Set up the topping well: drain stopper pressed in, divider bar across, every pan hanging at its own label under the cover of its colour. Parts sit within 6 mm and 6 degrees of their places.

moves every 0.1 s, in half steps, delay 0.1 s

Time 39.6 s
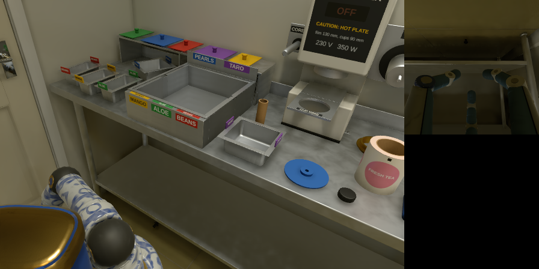C534 R383774451545558568444460572047t500469646i527516646m473516647e393665416

R500530500e500530500
R500528500e499528502
R500534500e501534503
R500536500e501538503
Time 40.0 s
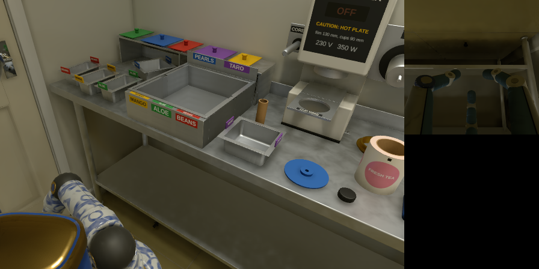C534 R383781451545558568444459572047t500469646i527516646m473516647e393672416

R502532501e501534503
R502526501e500526500
R500518500e500520500
R498512499
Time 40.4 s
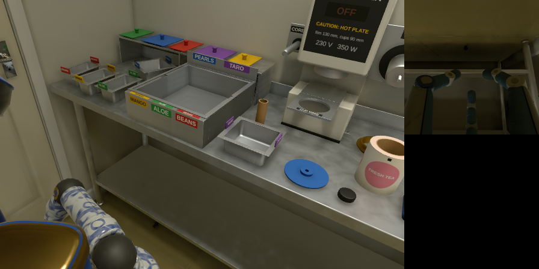C534 R383787451545558568444460572047t500469646i527516646m473516647e393679416

R500506500
hold
hold
hold
B505503500
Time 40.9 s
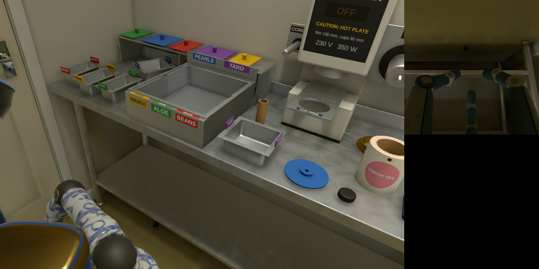C534 R383788451545558568444460572047t500469646i527516646m473516647e393681416

B515507500
B527513500
B535517500
B540519499
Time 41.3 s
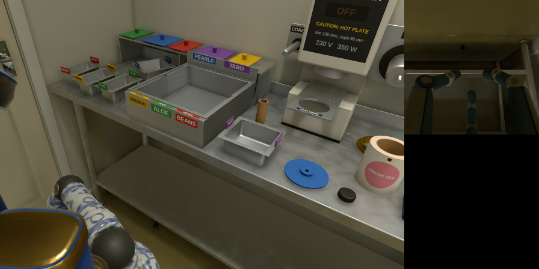C534 R379788459545558568444459572047t500469646i527516646m473516647e390681422

B542520499
B541520500
B536517500
B527513500
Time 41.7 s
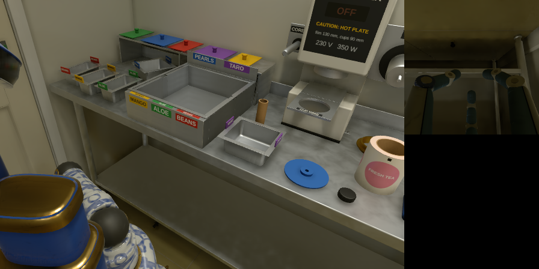C534 R372789477545558568444460572047t500469646i527516646m473516647e383681440

B516507500
hold
hold
hold
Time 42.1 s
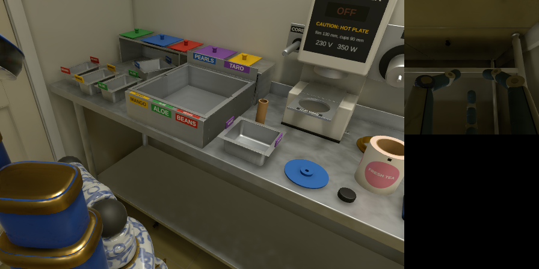C534 R370788483545558568444460572047t500469646i527516646m473516647e380681448

hold
hold
R500504500
R500516500e500516500
R500528500e500530500
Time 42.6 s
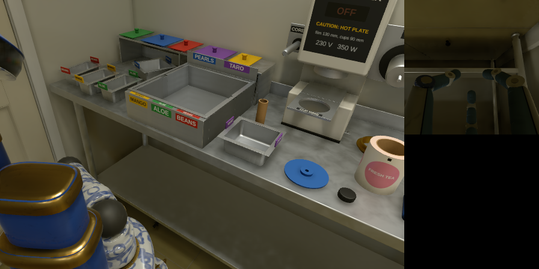C534 R370789483545558568444459572047t500469646i527516646m473516647e380681448

R500540500e500540500
R500548500e499548497
R501544498e498542499
R500540500e500540500
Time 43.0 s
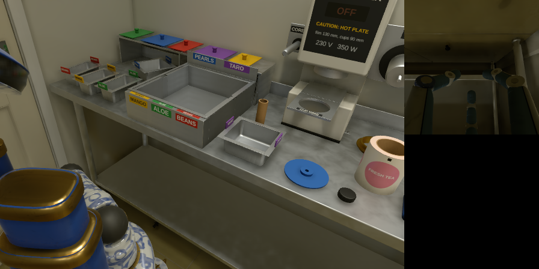C534 R370799483545558568444460572047t500469646i527516646m473516647e380689448

R500540500e500542500
R500536500e500536500
R500534500e499534502
R500542500e500542500
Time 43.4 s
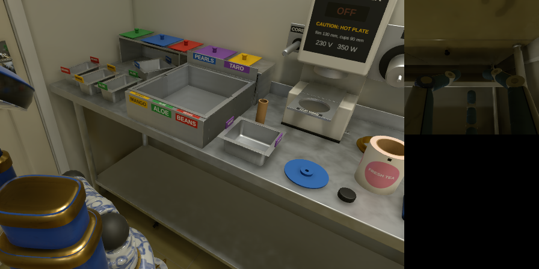C534 R370807483545558568444460572047t500469646i527516646m473516647e380698448

R500544500e500544500
R500542500e500542500
R500540500e500540500
R500540500e500540500
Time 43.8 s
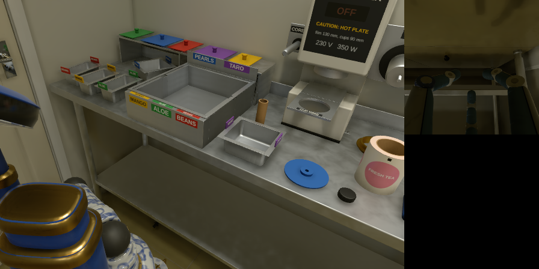C534 R370816483545558568444460572047t500469646i527516646m473516647e379707448

R500540500e500542500
R500536500e500538500
R500534500e500534500
R500526500e501528503
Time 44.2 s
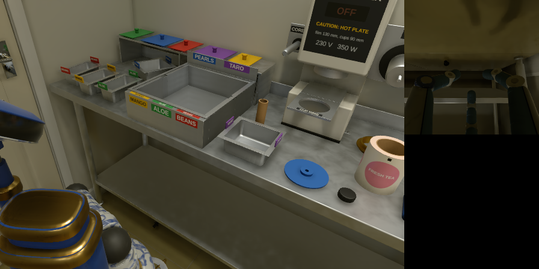C534 R370824483545558568444460572047t500469646i527516646m473516647e380716448

R500514500e503516504
hold
hold
hold
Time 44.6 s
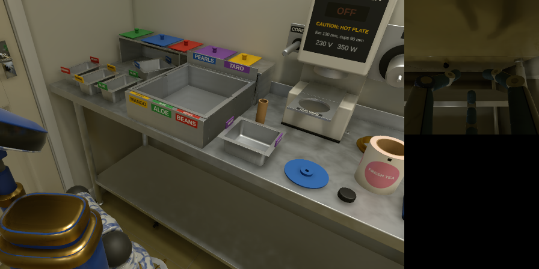C534 R370827483545558568444459572047t500469646i527516646m473516647e380719448

hold
R512504504495494493500t500503500i497498500m503498500
R527506509489486483500t500504500i496498500m504498500
R541510517481478472500t500504500i496498500
R553514520476474463500t500509498i489493496m512493496
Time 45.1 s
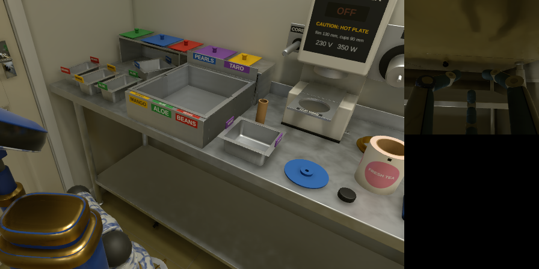C534 R372828484545558568438466571043t500471646i526515646m475515647e381719449

R561516522473470457500t500501500i499499500m501499500
R564516524471466456500t500508498i489494496m511494496
R564514524470466458500t500497501i504503502m495503502
R564514524468468457500
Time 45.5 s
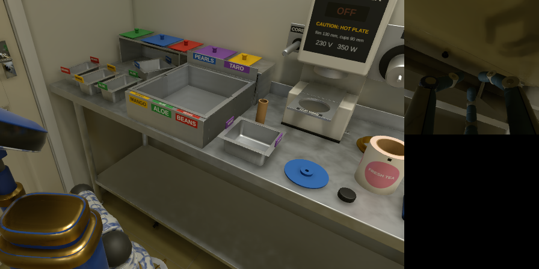C534 R385831489547557567418501558030t500476646i520511645m481511645e384719451

R564516524469468455500
R566516525468468457500m497502501e523510516
R564516524468468457500
R564516524468468457500
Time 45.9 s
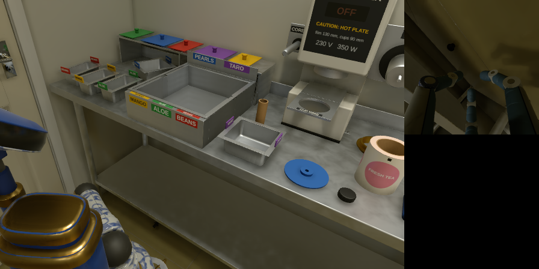C534 R399834494550556566414539532037t500474646i523513646m477513647e388720454

R564514524468468457500
R564516524468468457500
R564516524467468458500
R564516524466468458500
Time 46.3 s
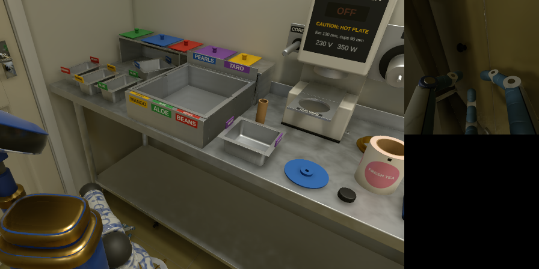C534 R413838499552555565428569499037t500474646i523514647m477513647e391723456

R560514524467470458500
R554512521472474463500
R542510515478480473500
R527506509486486484500
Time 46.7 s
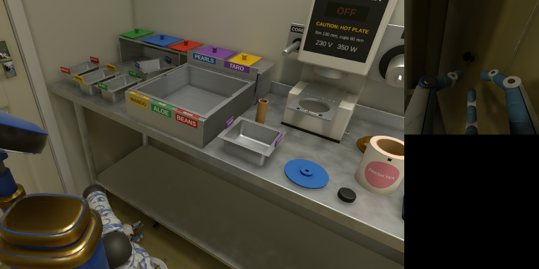C534 R426841504555554564455583467037t500474646i523514647m477513647e394726457

R513502505493494492500
hold
hold
R498500499500500500500
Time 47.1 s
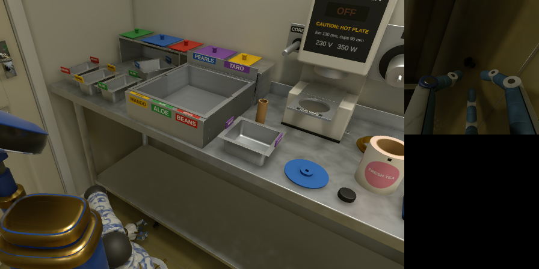C534 R430842506555554563464584459037t500474646i523514647m477513647e395727457

hold
R501502503
R511506513503498499500
R524510524504496497500
R533512533505496496500
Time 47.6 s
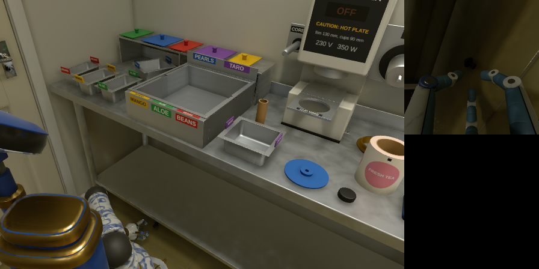C534 R431843507555553565466585459037t500474646i523514647m477513647e395728457

R535514536507496495500
R532516534506496496500
R528518533504496497500
R524518528
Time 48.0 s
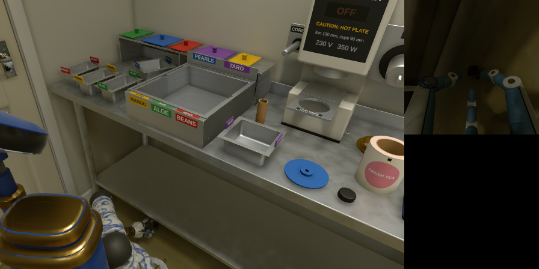C534 R438846515555549568469587462037t500474646i523514647m477513647e399735458

R520516522
R514516516
R511514514
R507508508
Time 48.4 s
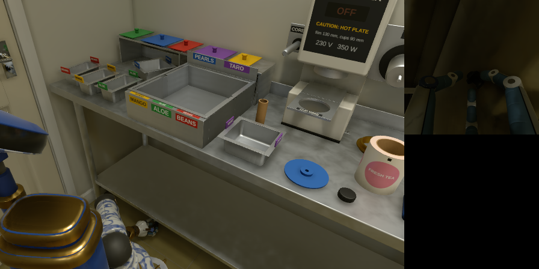C534 R442850520555548569470588462037t500474646i523514647m477513647e403740458

hold
hold
hold
R500502500t500504500i496497500m505497500
R500504500503498499500e508508497
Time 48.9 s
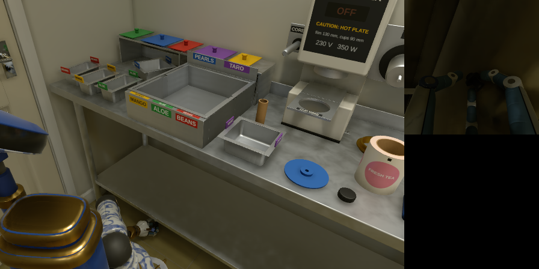C534 R443850520554548569470588462037t500474646i523514647m477513647e404741458

R500504500t500504500i496497500
R500504500t500504500i496497500m505497500
R500504500t500504500i496498500m505497500
Rt500504500i495498500m505497500
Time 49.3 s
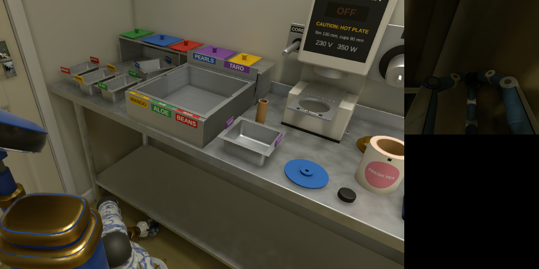C534 R443851520554547570471588463026t500479646i519510647m483510647e405743457

R500502500t500499500i495498500m505497500
R500504500i495498500m505497500
Ri500501500m505497500
Rt500503499i496500498m503499498
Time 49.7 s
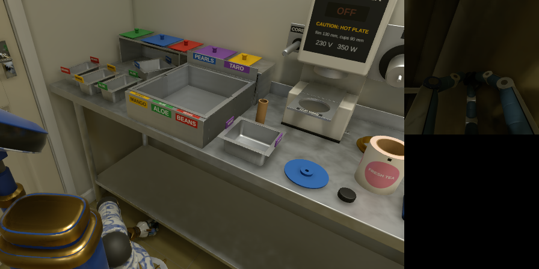C534 R443852520554547570471588463020t500477647i516507647m487507647e405743457

Rt500508497i491497495m507497495
Rt500512496i486494493m512494492
Rt500512495i484493492m515492491
hold
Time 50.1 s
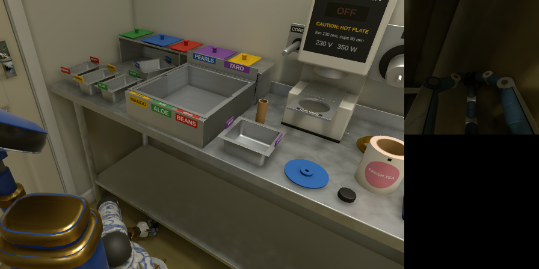C534 R443852520554547570471588463019t500479646i516507647m487507647e405743457

hold
R497490496
R495480493
R495476493t500509497i486493493m513492493
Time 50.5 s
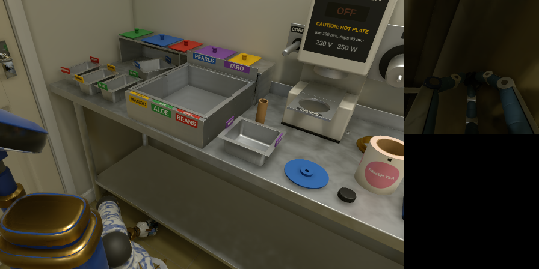C534 R442850520554547570471588463019t500480646i516508647m487507647e405742457

R495480493t500507497i488495494m511494494
R497486496
hold
hold
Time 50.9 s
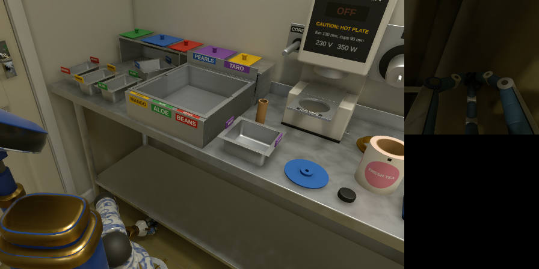C534 R442847519554547570471588463019t500480646i516508647m487508647e403738458

hold
R487494486499500502500
R472488472498500504500
R461482457497502505500
R452480448497502505500
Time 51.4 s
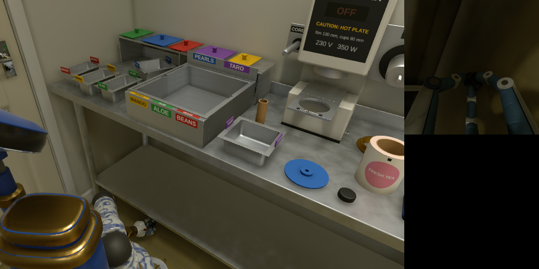C534 R439846516553549569469587462019t500480646i516508647m487508647e401735458

R448480444495500504500
R447478446495500504500t500508497i486493493m513492493
R447478446496502507500t500509496i485492492m515491491
R450476445496502507500t500510496
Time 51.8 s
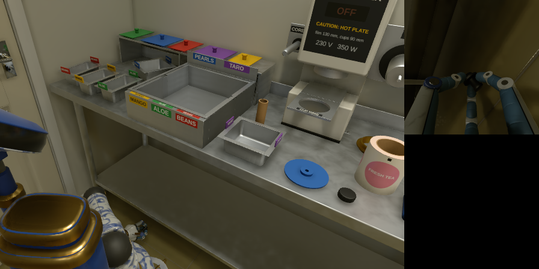C534 R428841504551553568466585460019t500480646i516508647m487508647e393727456

R449474447495502509500i484492492
R447472446493504510500e486452497
R450466449490506515500e495442502
R453462456487506520500
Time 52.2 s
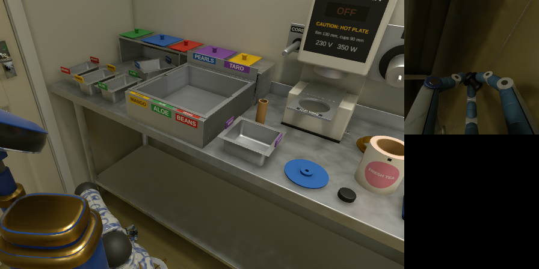C534 R417836492549559565460581457019t500481646i515508647m487508647e387718454

R459460466486508522500
R466460474485510524500
R471462478483510525500
R472462481483510525500
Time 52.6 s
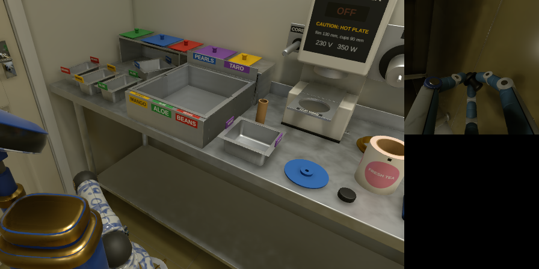C534 R407828484541572556445569453019t500481646i515508647m487507647e389703455

R472462481482512522500
R472462481482512522500
R473462482482512522500
R474462480482512522500
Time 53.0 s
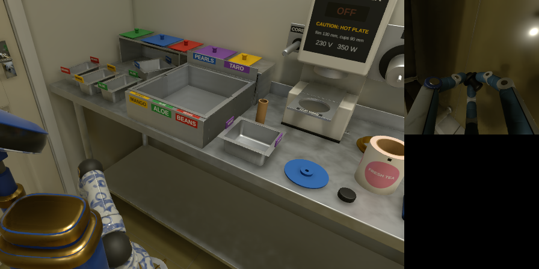C534 R401820479532584543431552450019t500481646i515508647m487507647e397688457

R474462480482512522500
R473462482480512521500
R473456482480514521500
R475450483481516519500
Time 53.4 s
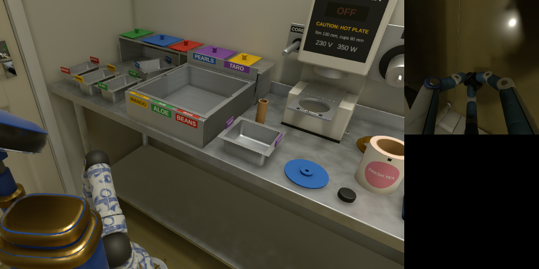C534 R395812474521593529419533451019t500481646i515508647m487507647e405676456

R479438485483516520500
R482426486483518520500
R487414491485520517500
R492408494487520516500
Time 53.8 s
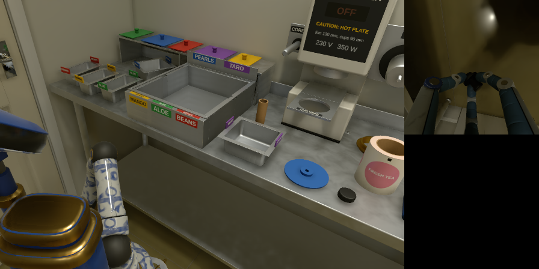C534 R389799470509598515410515459019t500481646i515509647m487507647e416663452

R495406497491520513500
R500404500492520512500
R502404501492520512500e572456461
R502402501490520511500
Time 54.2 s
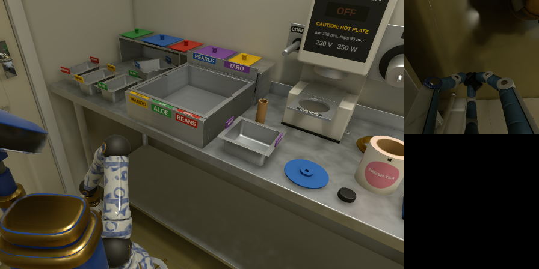C534 R388779469501600508404503472019t500481646i515509647m487507647e430650444

R501402503491520509500
R501402503493520510500
R502402501491520509500
R502402501491518509500
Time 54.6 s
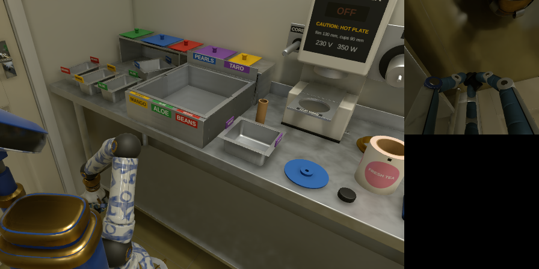C534 R388758469494600504401495486019t500481646i515509647m487507647e442641433

R501406503491518509500
R501412503491518509500
R500430500492514507500e516488470
R500452500494510504500
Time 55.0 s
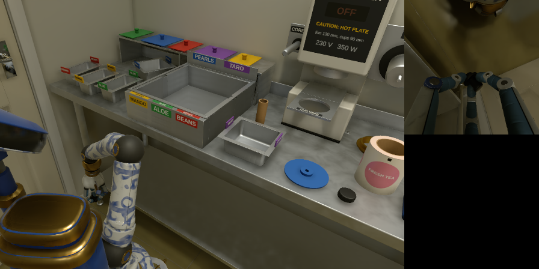C534 R388738469488599499401488500019t500481646i515509647m487507647e447635421

R501476503
hold
R502498501499500502500t500508497i487493493m513492493
Rt500506498i489494494m511494494
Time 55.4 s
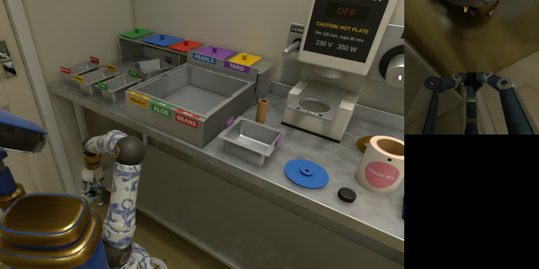C534 R388732469487599497401487505019t500481646i515509647m487507647e448634418

R500500500
hold
R500496500
R500490500e500490500
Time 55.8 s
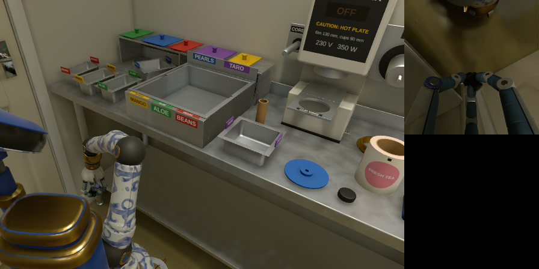C534 R388732469486599497401486505019t500480646i515508647m487507647e448634418

R500484500e499482502
R500478500e499476502
R500470500e500472500
R500464500e500464500
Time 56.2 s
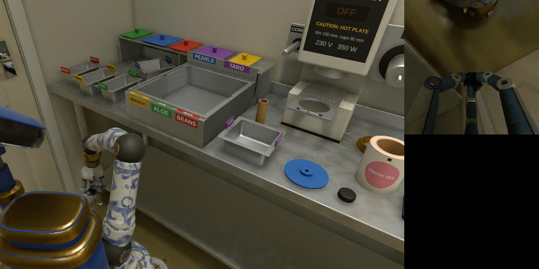C534 R388728469486599497401486505019t500480646i515508647m487507647e448631418

R500460500e500460500
R500454500e499458497
R500448500e498456495
R500450500e499456497
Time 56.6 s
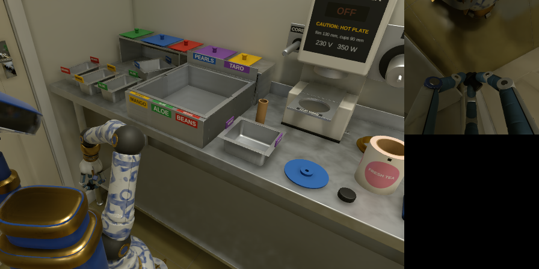C534 R388720469486599497401486505019t500480646i515508647m487507647e448623418

R500454500e500458500
R500458500e500460500
R500460500e500460500
R502460501e500460500
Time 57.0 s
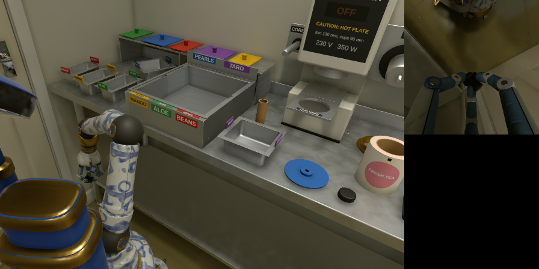C534 R388709469486599497401486505019t500480646i515508647m487507647e448613417

R500462500e500460500
R501464498e501460503
R501460498e501458503
R500456500e500456500
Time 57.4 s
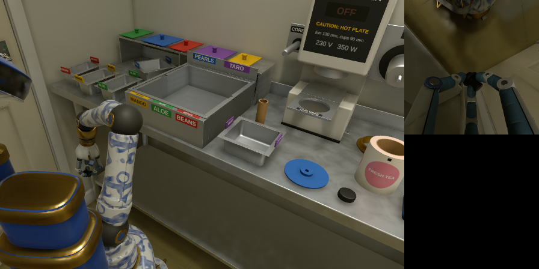C534 R388701469486599497401486505019t500480646i515508647m487507647e448605417

R500454500e498456499
R500456500e500458500
R500458500e499458502
R500458500e500458500
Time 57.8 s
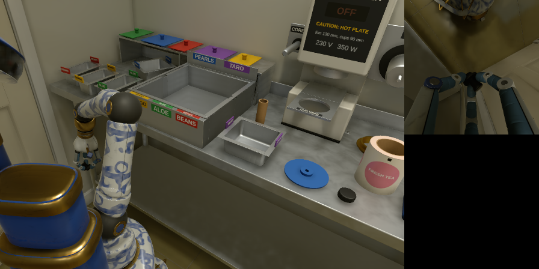C534 R388691469486599497401486505019t500480646i515508647m487507647e448595417

R500458500e500458500
R500458500e500458500
R500456500e500458500
R500456500e500458500
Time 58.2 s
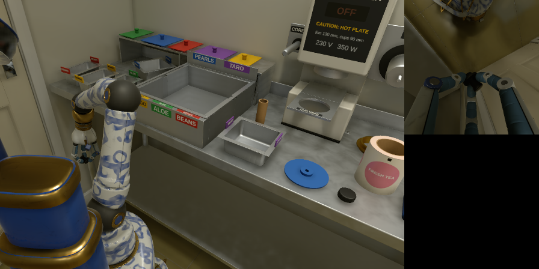C534 R388682469486599497401486505019t500480646i515508647m487507647e448586417

R500460500e500458500
R500458500e500458500
R500456500e500458500
R500458500e500458500
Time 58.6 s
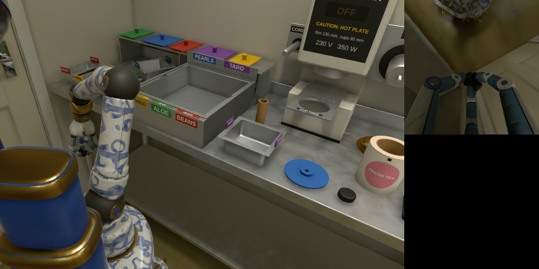C534 R388673469486599497401486505019t500480646i515508647m487507647e448577417

R500458500e500458500
R500460500e500458500
R500458500e500458500
R500458500e500458500
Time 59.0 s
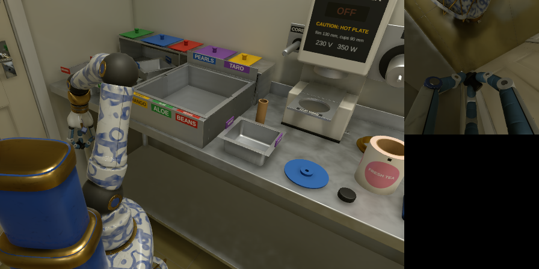C534 R388664469486599497401486505019t500480646i515508647m487507647e448568417

R500456500e500458500
R500458500e500458500
R500460500e502460501
R500460500e502460501
